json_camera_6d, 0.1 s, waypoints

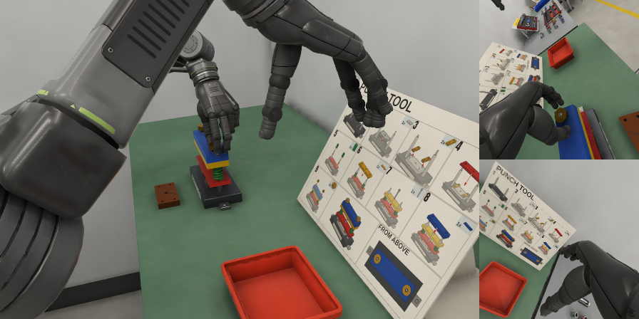R 87 -44 471, 7 91 40, 96 -17 22, 96, tips 15 -12 123, 21 106 124, 4 106 125, -13 107 122, -28 104 102. L -54 -33 936, 7 91 41, -44 -34 83, 41, tips 15 -19 124, 23 -74 126, 6 -75 126, -10 -40 62, -21 -39 58. Base. Camera 483, -7 -91 -40
{"right": {"position": [0.087, -0.044, 0.471], "rotation": [-0.273, -0.370, 0.888, 0.959, -0.172, 0.223], "gripper": 0.096, "thumb": [0.015, -0.012, 0.123], "index": [0.021, 0.106, 0.124], "middle": [0.004, 0.106, 0.125], "ring": [-0.013, 0.107, 0.122], "little": [-0.028, 0.104, 0.102]}, "left": {"position": [-0.054, -0.033, 0.936], "rotation": [-0.897, 0.232, -0.376, -0.437, -0.341, 0.832], "gripper": 0.041, "thumb": [0.015, -0.019, 0.124], "index": [0.023, -0.074, 0.126], "middle": [0.006, -0.075, 0.126], "ring": [-0.010, -0.040, 0.062], "little": [-0.021, -0.039, 0.058]}, "base": [0.000, 0.000, 0.000]}

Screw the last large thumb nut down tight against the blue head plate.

{"right": {"position": [0.086, -0.044, 0.471], "rotation": [-0.272, -0.370, 0.888, 0.960, -0.174, 0.222], "gripper": 0.096, "thumb": [0.015, -0.012, 0.123], "index": [0.021, 0.106, 0.124], "middle": [0.004, 0.106, 0.125], "ring": [-0.013, 0.107, 0.122], "little": [-0.028, 0.104, 0.102]}, "left": {"position": [-0.056, -0.034, 0.937], "rotation": [-0.616, 0.359, -0.701, -0.784, -0.198, 0.588], "gripper": 0.040, "thumb": [0.015, -0.019, 0.124], "index": [0.023, -0.074, 0.126], "middle": [0.006, -0.075, 0.126], "ring": [-0.010, -0.039, 0.065], "little": [-0.021, -0.039, 0.058]}, "base": [0.000, 0.000, 0.000]}
